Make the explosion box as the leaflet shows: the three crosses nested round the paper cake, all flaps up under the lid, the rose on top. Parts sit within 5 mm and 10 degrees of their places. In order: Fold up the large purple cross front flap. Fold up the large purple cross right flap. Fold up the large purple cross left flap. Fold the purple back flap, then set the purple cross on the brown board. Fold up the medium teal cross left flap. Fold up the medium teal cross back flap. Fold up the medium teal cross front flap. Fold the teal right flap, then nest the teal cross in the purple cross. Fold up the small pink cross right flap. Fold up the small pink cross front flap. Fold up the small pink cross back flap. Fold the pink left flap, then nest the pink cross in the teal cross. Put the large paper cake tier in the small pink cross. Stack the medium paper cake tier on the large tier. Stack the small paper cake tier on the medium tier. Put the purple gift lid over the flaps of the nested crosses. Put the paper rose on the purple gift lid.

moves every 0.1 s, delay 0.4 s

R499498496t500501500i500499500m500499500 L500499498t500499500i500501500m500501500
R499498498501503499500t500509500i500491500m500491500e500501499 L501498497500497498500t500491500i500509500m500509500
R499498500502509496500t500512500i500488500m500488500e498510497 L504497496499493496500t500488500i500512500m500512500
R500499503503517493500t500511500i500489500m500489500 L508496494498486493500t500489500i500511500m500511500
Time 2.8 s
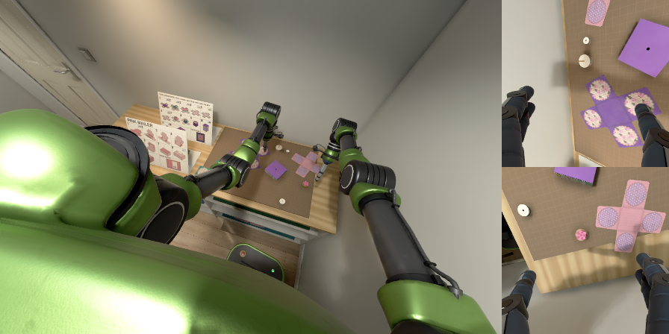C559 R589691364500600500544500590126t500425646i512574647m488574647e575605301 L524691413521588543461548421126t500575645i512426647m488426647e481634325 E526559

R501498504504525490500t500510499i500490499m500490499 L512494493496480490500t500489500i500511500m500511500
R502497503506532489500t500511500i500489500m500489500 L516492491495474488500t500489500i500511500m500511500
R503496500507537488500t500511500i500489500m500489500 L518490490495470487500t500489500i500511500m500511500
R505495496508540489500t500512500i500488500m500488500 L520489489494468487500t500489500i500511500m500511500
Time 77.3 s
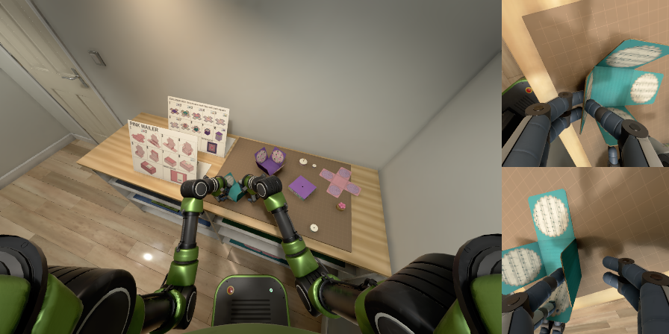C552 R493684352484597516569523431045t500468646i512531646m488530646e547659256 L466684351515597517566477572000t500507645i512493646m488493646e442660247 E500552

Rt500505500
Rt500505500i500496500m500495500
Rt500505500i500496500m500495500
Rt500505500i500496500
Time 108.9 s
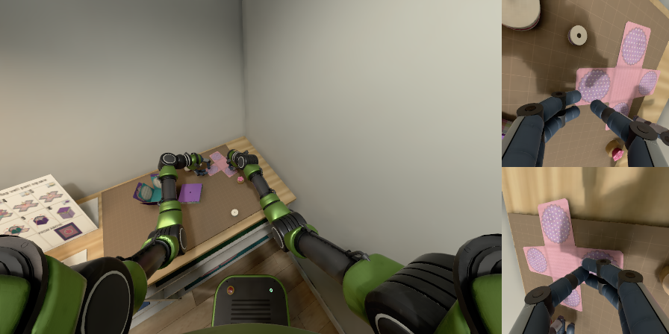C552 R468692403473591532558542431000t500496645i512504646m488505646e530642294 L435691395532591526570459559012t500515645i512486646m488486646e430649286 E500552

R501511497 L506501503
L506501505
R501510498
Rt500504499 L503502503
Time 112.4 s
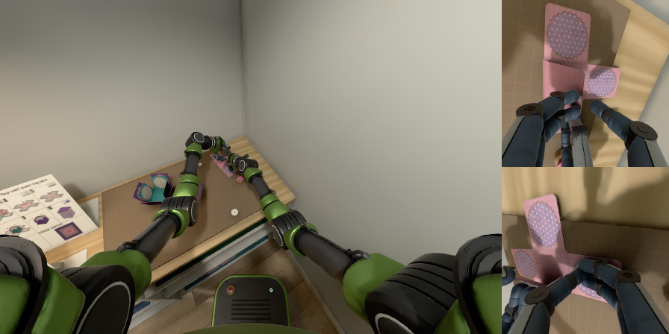C552 R468698404472590534558544431000t500495645i512500644m488501644e529642296 L460685417523595519573470562013t500515645i512483648m488486646e438635308 E500552

hold
hold
hold
L498498498501500499500
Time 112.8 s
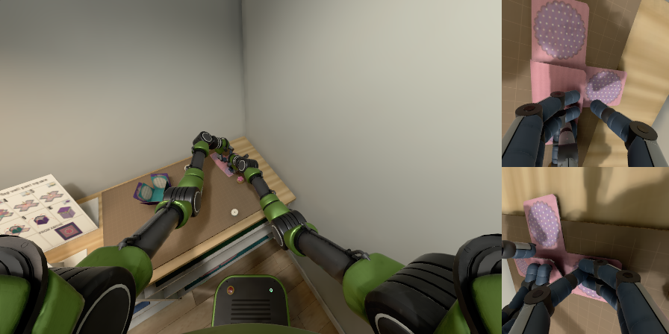C552 R468698404472590533558544431000t500495645i512500644m488501644e529642296 L462692419517598514574478563012t500515645i512485646m488486646e441629314 E500552

L494490495502500498500
L487482489503500496500
L480476483504500494500
L474479478504500494500
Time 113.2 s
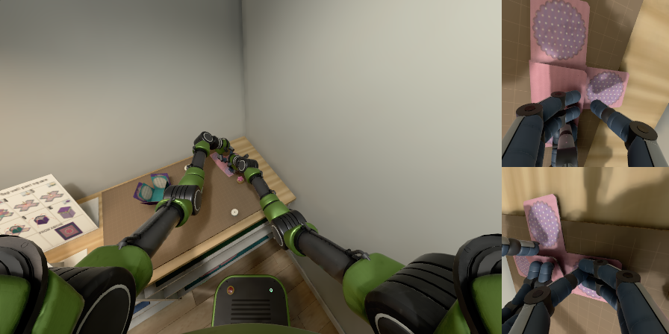C552 R468698405472590534558544431000t500495645i512500644m488501644e529642296 L463692419516598513575479563012t500515645i512485646m488486646e441628316 E500552

L470483477
L468491478501500499500
L467499481498500502500
L471505484497500503500
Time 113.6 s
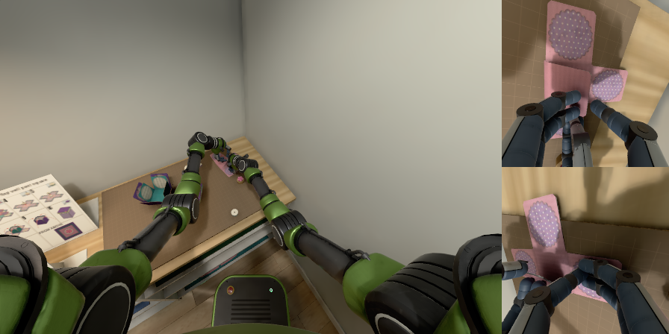C552 R468698404472590533558544431000t500495645i512500644m488501644e529642296 L458687415520596517574473562012t500515645i512486646m488486646e439634310 E500552

L478508489
L488507492t500495500i500504500m500504500
R501508497 L494505496
R501506497 Lt500495500i500505500m500504500
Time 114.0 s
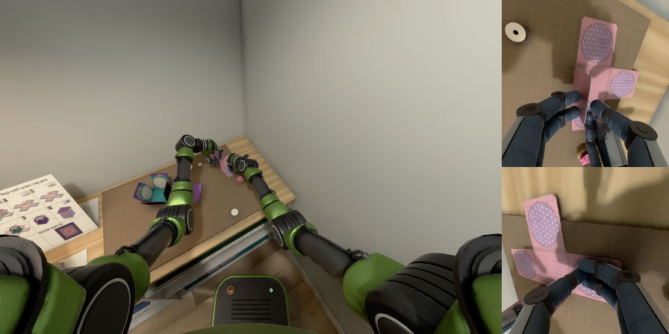C552 R468698405472590534558544431000t500495645i512500644m488501644e529642296 L448684409522596518573472562012t500515645i512486646m488486646e435640302 E500552

R501503497 Lt500495500i500505500m500504500
R501499497t500507496i500499499m500500499 Lt500495500i500505500m500504500
R501494497t500493500i500512502m500512502 L501499499t500496500i500505500m500504500
R501487497t500479501i500525503m500522503 Lt500498499i500501499m500501499
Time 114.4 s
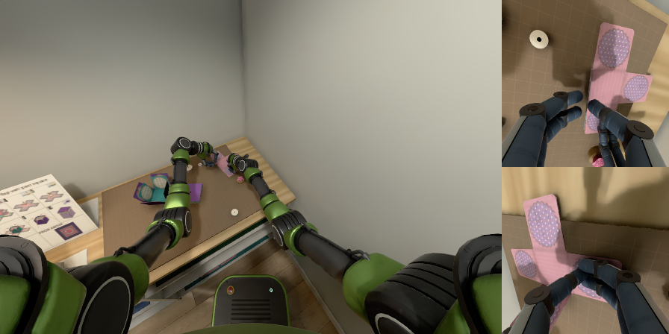C552 R468698404472590533558544431000t500495645i512500644m488501644e529642296 L443686406520597517574474563005t500511645i512489646m488489646e433641301 E500552

R501480497t500473501i500521501m500526502 Lt500495497i500504498m500504498
R501481498i500518501m500522501 Lt500491495i500507497m500507497
R500486499t500490500i500513500m500512500 Lt500490495i500508497m500508497
Ri500508500m500505500
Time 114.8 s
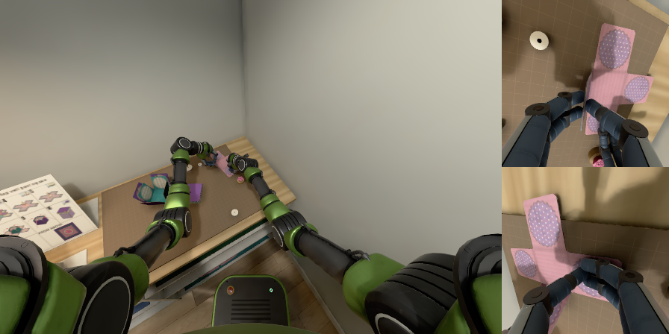C552 R468697403472591532558543431000t500493644i512505645m488506645e530642295 L443686405520597516574474563000t500508646i512493647m488492647e433641299 E500552

Rm500501500
R501499499
hold
hold
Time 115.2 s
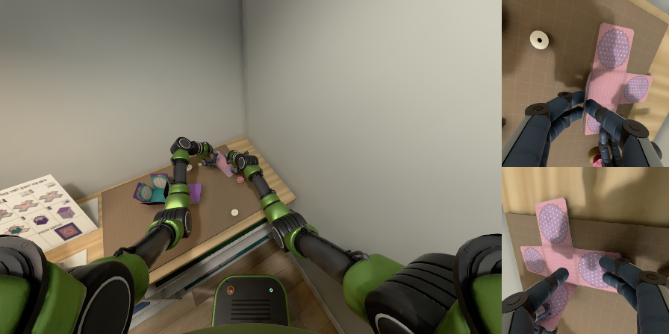C552 R468692403472591532558542431043t500469645i512528647m488530647e530643294 L443686405520597516574474563000t500507645i512493646m488492646e433641299 E500552

hold
R499482490498499498500 L502478488503499501500
R496463481495497495500 L503458475506499503500
R494445472492496492500 L507439459510498505500
R494439468489495489500 L513435448512497506500
R495446470487494487500 L522446438511497507500
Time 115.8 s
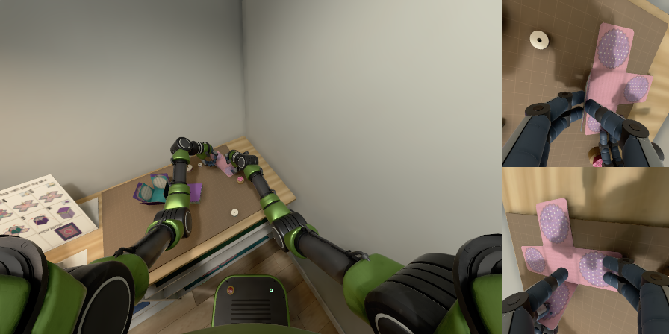C552 R468692403473591532558542431045t500469646i512530646m488531647e530643294 L443686405520597516574474563000t500507645i512493646m488492646e433641299 E500552

R496456475485492486500 L531463431510497507500
R495473480484491486500 L540486422506497508500
R495485483485491486500 L546503415504497508500
R494496483486492487500 L548514408500497508500
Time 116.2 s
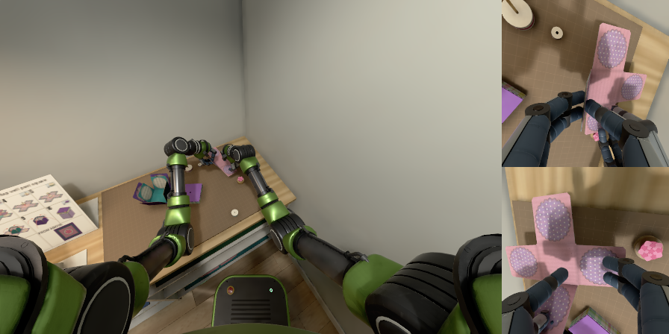C552 R466675394480595523565530430045t500469646i512530646m488531647e528643293 L445667393514595528573471561000t500507645i512493646m488492646e436649288 E500552

R493500482488493488500 L547517406498497507500
R492501483490494491500 L540514414496498505500
R493501486492495493500 L531510429496499504500
R495501491 L519506455
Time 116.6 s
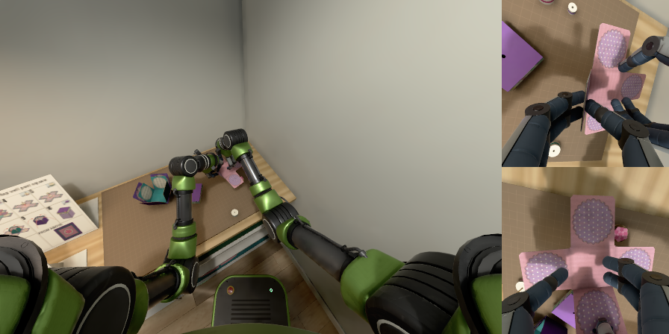C552 R465666387495600504575507434045t500469646i512530646m488531647e522636299 L458662367504593536574473562000t500507645i512493646m488493646e442658265 E500552

L510503477
R500500498499500499500
L502500498499500500500
hold
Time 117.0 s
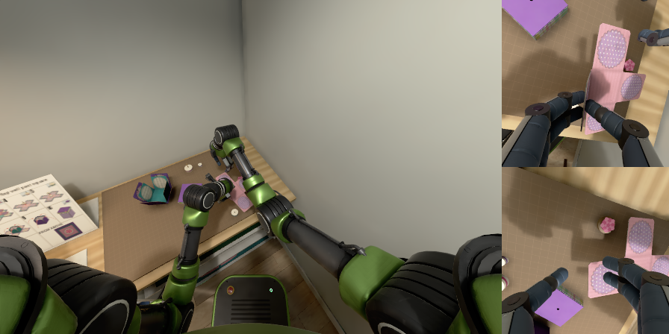C552 R462667382505600493579491439045t500469646i512530646m488531647e517630304 L471667340497594533574480564000t500507645i512493646m488493646e441660239 E500552

hold
L500499499 B499500503
B496501513
Li500508496 B492503528
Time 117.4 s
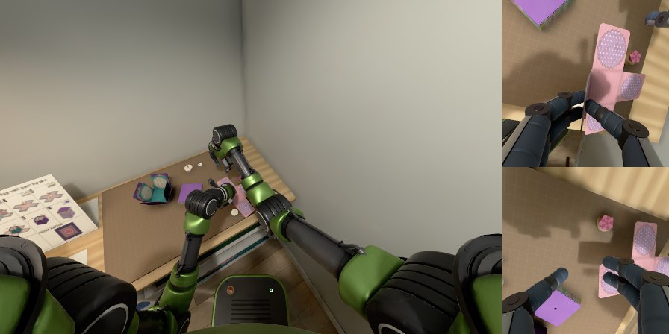C552 R462667381507599491579489440045t500469646i512530646m488531647e516629304 L472668337497595532574481565000t500507645i512493646m488493646e440660235 E500552

B487504543
B483505555
B480506565
B479506572
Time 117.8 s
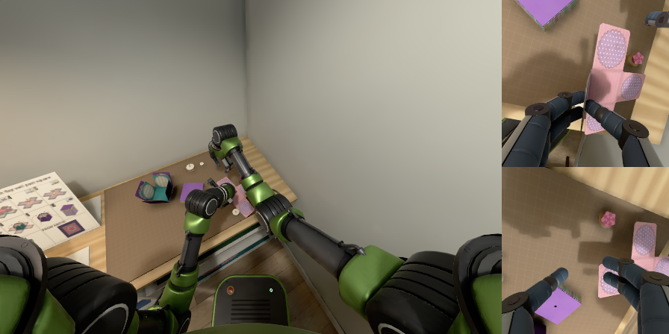C552 R462667381507599491579489440045t500469646i512530646m488531647e517629303 L472668336497595531574481565000t500507645i512493646m488493646e439660235 E500552

B478506576
B478506576
B478506573
B480505567
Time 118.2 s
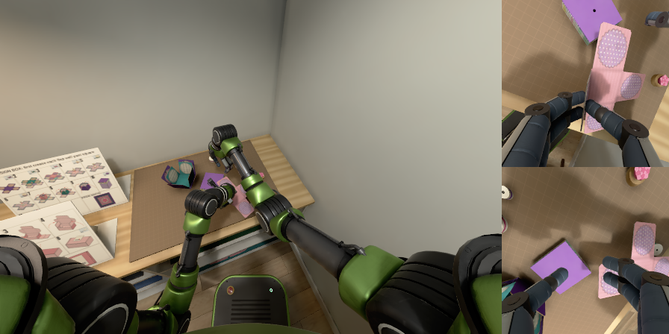C552 R462667381507599491579489440045t500469646i512530646m488531647e519630304 L472667336497595531574481565000t500507645i512493646m488492646e440660237 E500552

B483505558
B487504546
B491503532
B495501517
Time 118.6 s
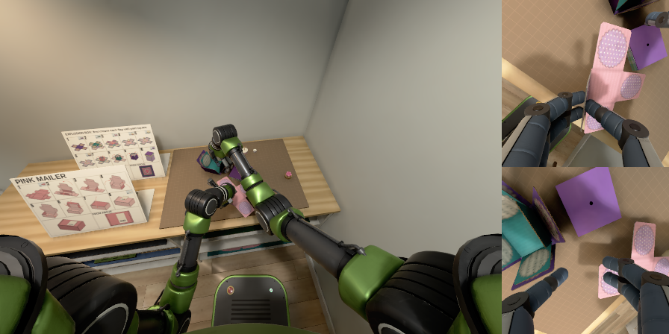C552 R462667381507599491579489440045t500469646i512530646m488531647e519629304 L472667337497595531574481565000t500507645i512493646m488492646e441660238 E500552

hold
Lt500492496m500508496
hold
hold
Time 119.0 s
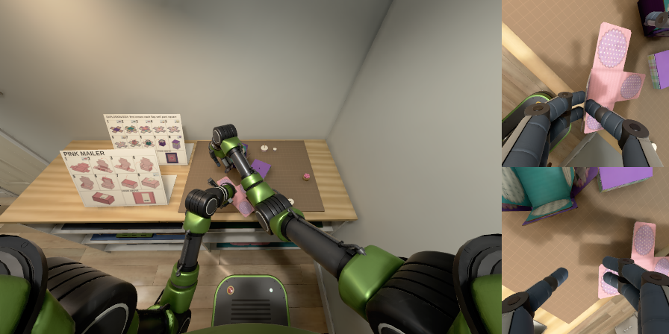C552 R463667382507599491579489440045t500469646i512530646m488531647e517629305 L472667337497595531574481565000t500507645i512493646m488492646e441660237 E500552

hold
R499502494498499498500 L500503502502500500500
R498506490496498496500 L501508506504499501500
R496511486494496493500 L502514511506499501500
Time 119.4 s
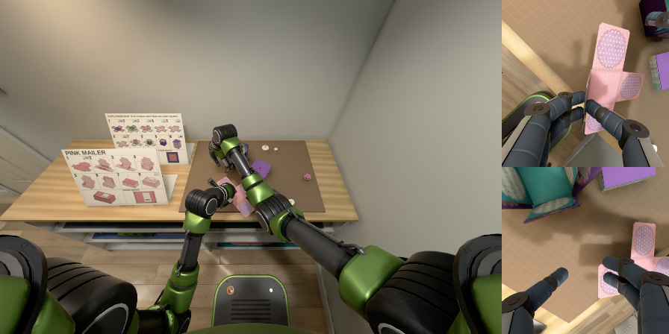C552 R462667381507599491579489440045t500469646i512530646m488531647e516629303 L472668337497595531574481565000t500507645i512493646m488493646e439660235 E500552

R495514483492495492500 L502518513507499501500
R496518483492495492500 L501520512507499501500
R498520484493496493500 L500519509506499501500
R500521489495497495500 L501513505
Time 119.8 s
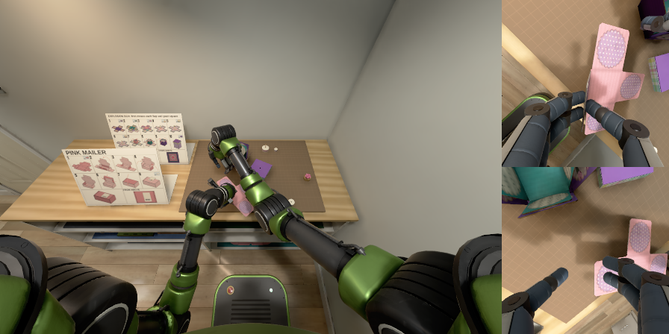C552 R462668380510599489580485441045t500469646i512530646m488531647e516629304 L472669338496594534574480565000t500507645i512493646m488493646e440660235 E500552

R502521492496499497500 L501506502503500500500
R506517492498500498500
R510512490499500499500
R513507487
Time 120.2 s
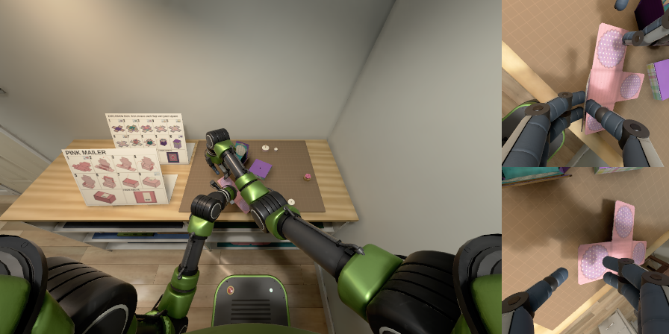C552 R461674374519596481581473447045t500469646i512530646m488531647e512626304 L472675342495591540573476564000t500507645i512493646m488493646e439659232 E500552

R513503487 L501500499500500499500
R511501489 L500502500498500498500
R508499493 L498505502495500496500
R507503497499500499500 L496510504492500492500
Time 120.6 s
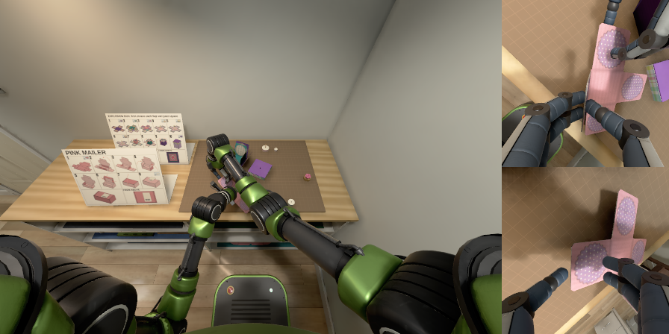C552 R462680372522595478580470449045t500469646i512530646m488531647e512627303 L472677343495591542573475563000t500507645i512493646m488493646e438659230 E500552

R508508499498500498500 L494514506489500489500
R511512500 L493517508487500487500
R514513500500500500500 L492518508486500486500
R518508499502500502500 L493516507488500488500
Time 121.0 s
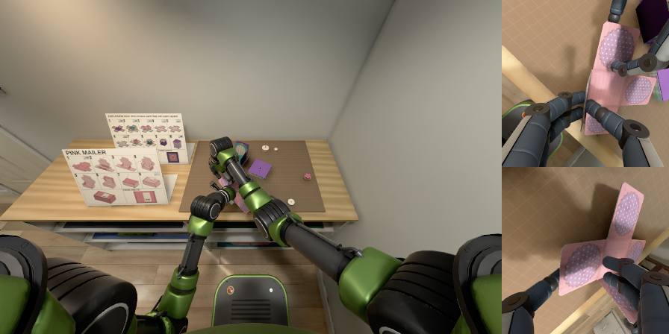C552 R465681369522595478580470449045t500469646i512530646m488531647e515632300 L471678343498592539572475564000t500507645i512494646m488493646e439659231 E500552

R522503496503500503500 L495512504490500490500
R522496490504500504500 L498507502
R522492484504500504500
R521491480
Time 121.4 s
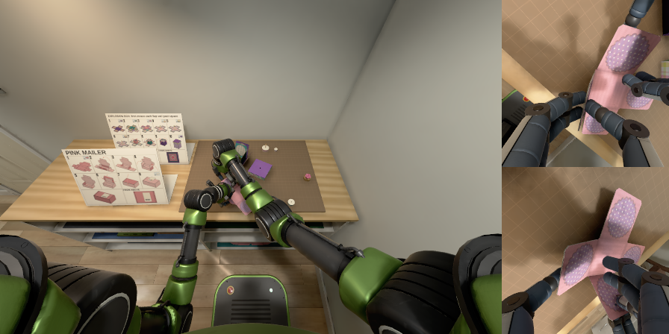C552 R469685369523595477580468449045t500468646i512530646m488531647e516632300 L469684345512596525569474568000t500507645i512494646m488492646e441660237 E500552

R521493479
R521498479499500499500t500500499
R520502480498500498500
R519507481496500496500
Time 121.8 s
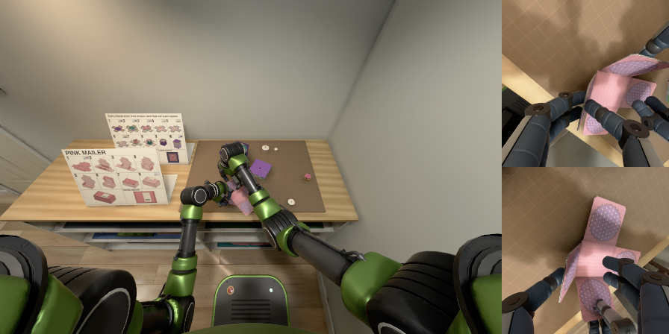C552 R476684366519596481581474448045t500468646i512530646m488531647e522640295 L468686346519597518567474569000t500507644i512494646m488492646e442660240 E500552

R518510482494500495500t500501500
R516514484493500493500 L500499499
R513516487493500493500 Lt500492497i500506498m500510496
R509516490494500493500
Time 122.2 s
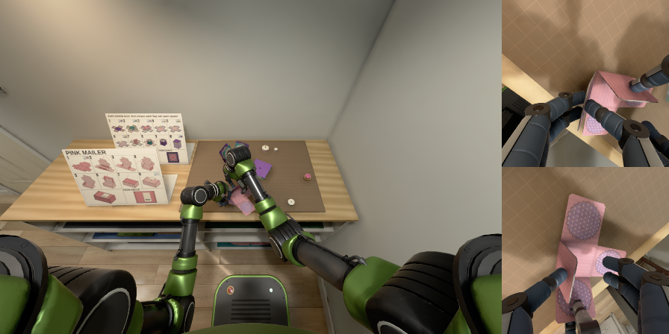C552 R482683359519596481581473448046t500468645i512530646m488531647e527645288 L468686347519597518567474570000t500507644i512494646m488492646e442660241 E500552

R506513493495500495500
R504508495
hold
R502501498499500499500
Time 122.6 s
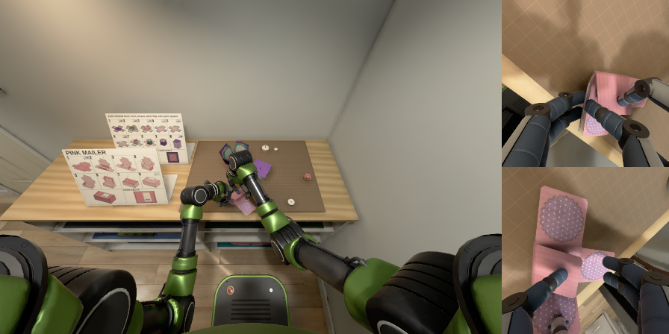C552 R488688354526593474579464450045t500468645i512530646m488531647e529647286 L468686347519597518567474570000t500507645i512494646m488492646e442660241 E500552

R501500499500500500500t500500501
R499493501502500502500
R495485504505500505500
R490479510508500508500
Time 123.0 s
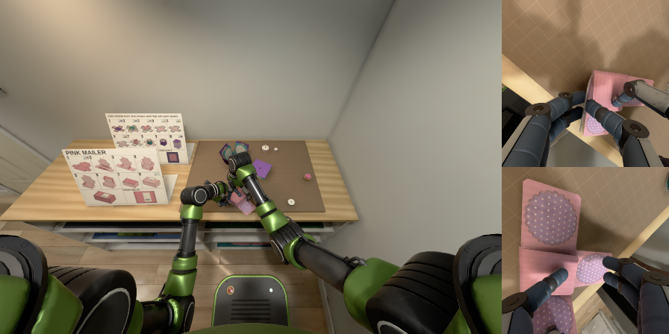C552 R489691353529591471578459452045t500469645i512530646m488531647e528647287 L468686347519597518567474570000t500507645i512494646m488492646e442660241 E500552

R484478515509500509500
R479483521507500507500
R474489524505500505500
R465500526503500503500
R457508526503500503500
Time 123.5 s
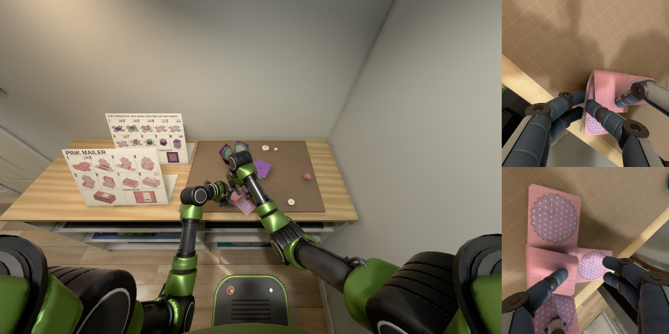C552 R487687355525593475579465450045t500469646i512530646m488531647e529647286 L468686347519597518567474570000t500507645i512494646m488493646e442660241 E500552

R457508527504500504500
R465503526505500504500
R476499520
R485495514
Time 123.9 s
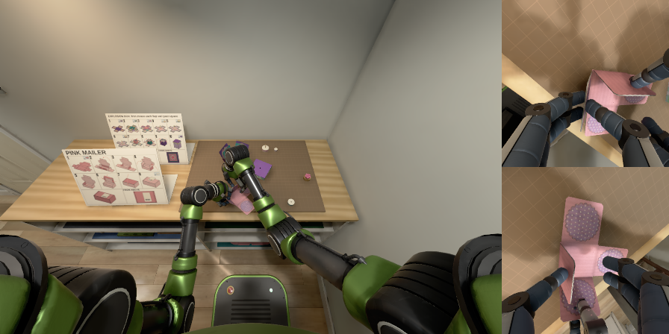C552 R479683363519596481581474448045t500469646i512530646m488531647e525643291 L468686347518597518567474570000t500507645i512494646m488493646e442660241 E500552

R490484509
R492473508
R495475505
R498485502
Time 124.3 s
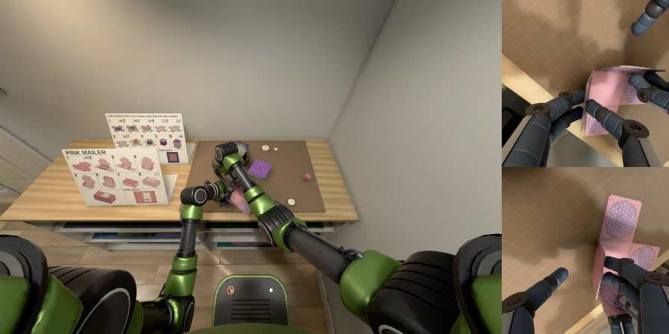C552 R466685371516598485582479447045t500469646i512530646m488531647e518635298 L468686346519597518567474570000t500507645i512494646m488493646e442660241 E500552

hold
hold
hold
R519495488503501504500 L502496499499500499500
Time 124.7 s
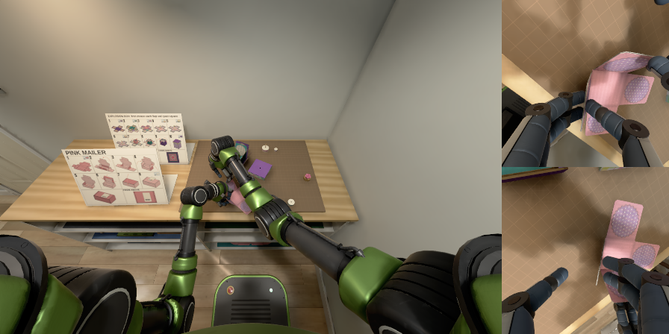C552 R463679375515598486582480447045t500469646i512530646m488531647e516631301 L468686346519597518567474570000t500507645i512494646m488493646e442660241 E500552

R538490475506503507500 L504494499
R557488461510505511500 L506490499498500498500
R565486451512506513500 L508488499498499498500i500507496m500507497
R568489443514507515500 L509486499497499497500
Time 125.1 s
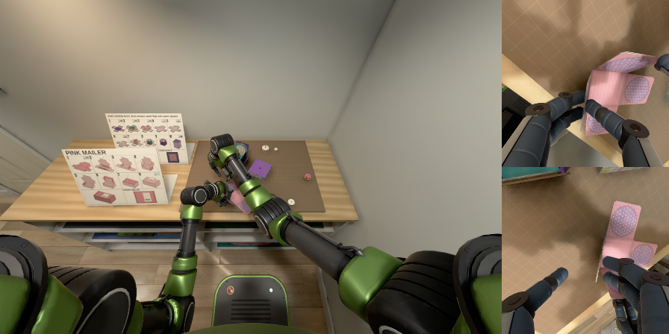C552 R462678375515598486582480447045t500469646i512530646m488531647e515631301 L468686346519597518567474570000t500507645i512494646m488493646e442660241 E500552

R567494437517508518500 L509485500496499497500
R561501435518509520500 L509484500496500496500
R552510438519509522500 L508484500496500496500
R540517446518508521500 L508487499496500496500
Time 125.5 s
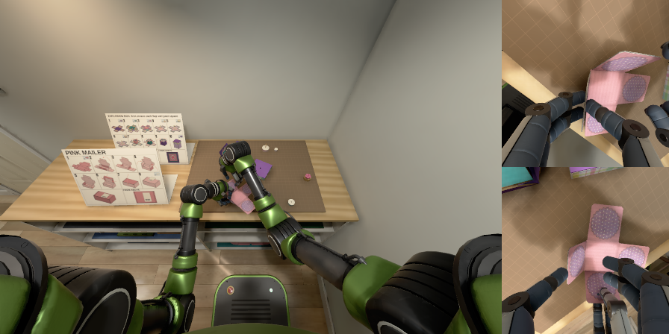C552 R477675365504600495581494442045t500469646i512530646m488531647e529647286 L470684346520596516566474570000t500507645i512494646m488493646e442660242 E500552

R526524460516507518500 L506492500497500497500
R515526474513506514500 L505496500498500498500
R505526489508504509500
R499523499504502505500
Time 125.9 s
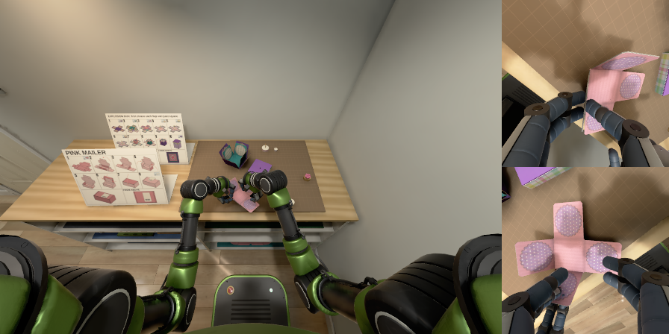C552 R497674346482597516574524437045t500469646i512530646m488531647e549660253 L472679347524596512565474572000t500507645i512493646m488493646e442660246 E500552

R493515506
R489508509501500501500
R487502511
R488499511 L500500498
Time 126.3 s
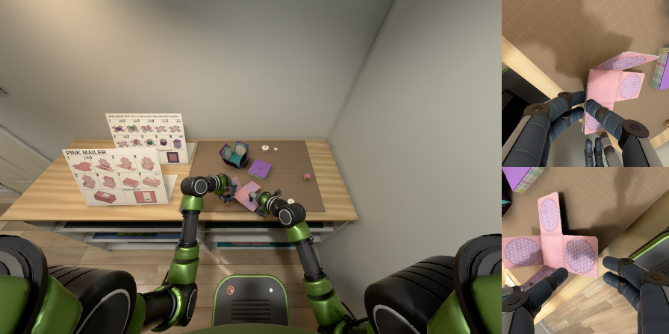C552 R503682336467589533563546437045t500469646i512530646m488531647e558658227 L474677347527596509564475573000t500507645i512493646m488493646e442660249 E500552

R491496508 L500503498501500501500
R495494506499500499500 L501506498502500502500
R498495505 L502511497503500503500
R500498507499500499500 L503515496505500504500
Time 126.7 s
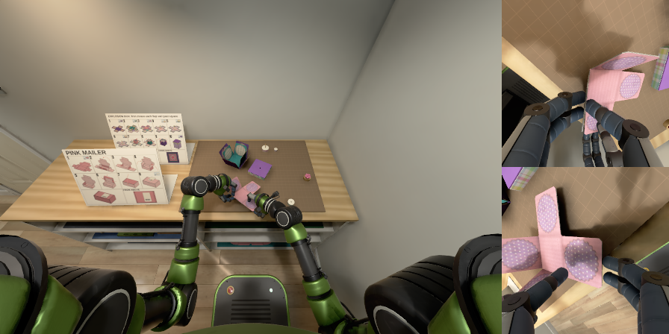C552 R500686339465587534561549438045t500469646i512530646m488531647e558659228 L474677347527596509564475573000t500507645i512493646m488493646e442660249 E500552

R500500511498500498500 L504518495506500505500
R499500516497500497500 L504518495506500506500
R497498520496500496500 L503515496505500505500
R494494522495500495500m500499500 L502511497
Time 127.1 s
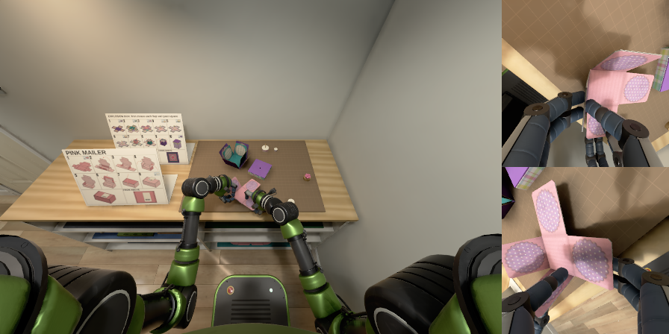C552 R498685342466588533562548438045t500469646i512530646m488531647e557659232 L475679347525596511564475572000t500507645i512493646m488493646e442660247 E500552

R489491521495500495500 L501507498502500502500
R484489520496500496500 Lt500491496i500510496m500505498
R481491519
R480494519m500498499
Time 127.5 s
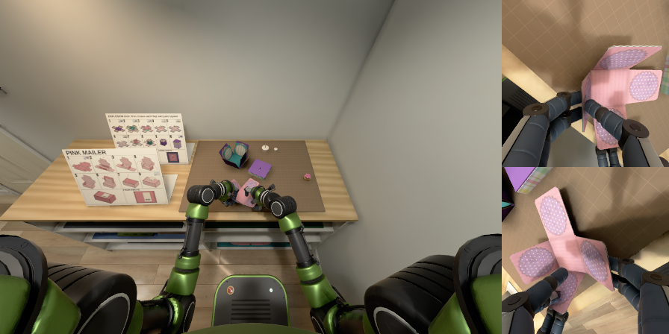C552 R497685347468590531563544436045t500469646i512530646m488531647e555660238 L476685346520597517566474571000t500507645i512492646m488494645e442660242 E500552

R480498519
R480503519
R482507518502500501500m500498500 L500499499
R483511516504500503500
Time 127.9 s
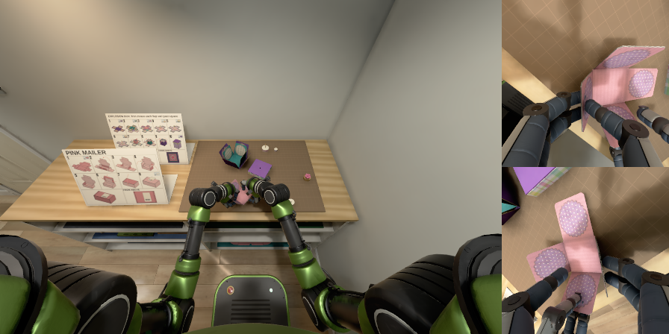C552 R493682353473593526565538434045t500469646i512530646m488531647e550660250 L476687345518597519566474570000t500507645i512492646m488494646e441660240 E500552

R486515514505500504500
R488518511504500504500
R492517508504500504500m500500501
R495513505
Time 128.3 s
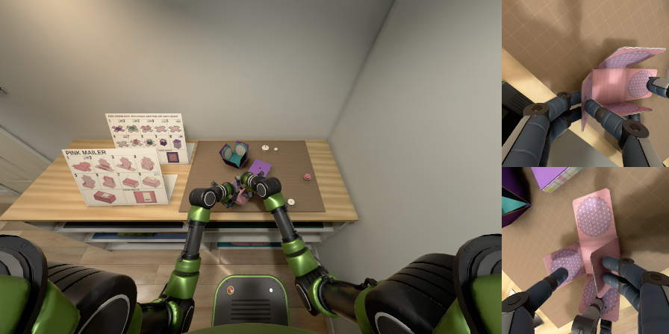C552 R486683360473593526565538434045t500469646i512530646m488530646e547659257 L476687345518597519566474570000t500507645i512492646m488494646e441660240 E500552

hold
R499503500
Rm500501500
R500498499
